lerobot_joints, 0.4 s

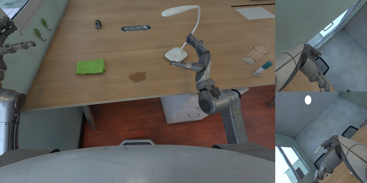R joints -10 27 4 136 -145 11 -105, 485 -184 236, 58 80 15, 71 -59 39, 104, tips 9 -10 133, 25 112 135, 7 113 135, -11 113 131. L joints -10 34 18 143 22 -31 104, 504 401 304, 74 -66 8, -63 -74 -24, 104, tips 9 10 133, 25 -112 135, 7 -113 135, -11 -113 131. Torso joints 582. Camera 120 -1 527, 52 -1 -85, -2 -100 0
{"right_j1.pos": -10.4, "right_j2.pos": 27.4, "right_j3.pos": 3.9, "right_j4.pos": 136.3, "right_j5.pos": -144.7, "right_j6.pos": 11.4, "right_j7.pos": -105.5, "right_grip.pos": 100, "right_thumb_x.pos": 8.8, "right_thumb_y.pos": -9.9, "right_thumb_z.pos": 133.1, "right_index_x.pos": 24.9, "right_index_y.pos": 112.2, "right_index_z.pos": 134.9, "right_middle_x.pos": 6.5, "right_middle_y.pos": 112.7, "right_middle_z.pos": 135.4, "right_ring_x.pos": -11.4, "right_ring_y.pos": 113.0, "right_ring_z.pos": 131.4, "left_j1.pos": -10.5, "left_j2.pos": 34.4, "left_j3.pos": 18.3, "left_j4.pos": 142.7, "left_j5.pos": 21.6, "left_j6.pos": -31.2, "left_j7.pos": 103.9, "left_grip.pos": 100, "left_thumb_x.pos": 8.8, "left_thumb_y.pos": 9.9, "left_thumb_z.pos": 133.1, "left_index_x.pos": 24.9, "left_index_y.pos": -112.5, "left_index_z.pos": 134.8, "left_middle_x.pos": 6.5, "left_middle_y.pos": -112.5, "left_middle_z.pos": 135.3, "left_ring_x.pos": -11.4, "left_ring_y.pos": -113.2, "left_ring_z.pos": 131.3, "t1.pos": 581.8}

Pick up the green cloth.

{"right_j1.pos": -9.6, "right_j2.pos": 27.4, "right_j3.pos": 2.4, "right_j4.pos": 135.3, "right_j5.pos": -143.4, "right_j6.pos": 11.1, "right_j7.pos": -107.7, "right_grip.pos": 100, "right_thumb_x.pos": 8.8, "right_thumb_y.pos": -9.9, "right_thumb_z.pos": 133.1, "right_index_x.pos": 24.9, "right_index_y.pos": 112.2, "right_index_z.pos": 134.9, "right_middle_x.pos": 6.5, "right_middle_y.pos": 112.7, "right_middle_z.pos": 135.4, "right_ring_x.pos": -11.4, "right_ring_y.pos": 113.0, "right_ring_z.pos": 131.4, "left_j1.pos": -10.5, "left_j2.pos": 34.5, "left_j3.pos": 18.3, "left_j4.pos": 142.7, "left_j5.pos": 21.7, "left_j6.pos": -31.2, "left_j7.pos": 103.9, "left_grip.pos": 100, "left_thumb_x.pos": 8.8, "left_thumb_y.pos": 9.9, "left_thumb_z.pos": 133.1, "left_index_x.pos": 24.9, "left_index_y.pos": -112.5, "left_index_z.pos": 134.8, "left_middle_x.pos": 6.5, "left_middle_y.pos": -112.5, "left_middle_z.pos": 135.3, "left_ring_x.pos": -11.4, "left_ring_y.pos": -113.2, "left_ring_z.pos": 131.3, "t1.pos": 581.9}
